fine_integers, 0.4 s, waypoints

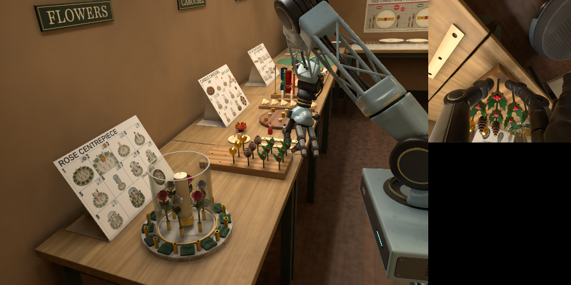R 381 -499 73, 25 17 -95, -56 83 0, 22, tips 0 -24 176, 30 125 157, 0 21 178, -30 124 157. Camera 377 817 692, 23 -88 -41, -97 -22 -7
38111,-49899,7291,-8364,27197,1344,2161,0,-2371,17603,3034,12459,15674,0,2120,17769,-3034,12441,15720

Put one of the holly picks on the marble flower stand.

39653,-48909,5719,-8361,27200,1297,2142,0,-2164,17606,3034,12525,15724,0,1989,17825,-3034,12500,15722
